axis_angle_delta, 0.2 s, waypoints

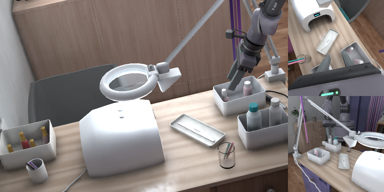R 213 -506 951, 39 -22 -89, -28 -95 12, 44. Camera 591 829 1906, -4 -82 -57, -97 17 -16

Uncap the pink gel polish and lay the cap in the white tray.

position: -0.5 -3.7 -2.7; rotation: 0.00 0.99 -0.12 12.6
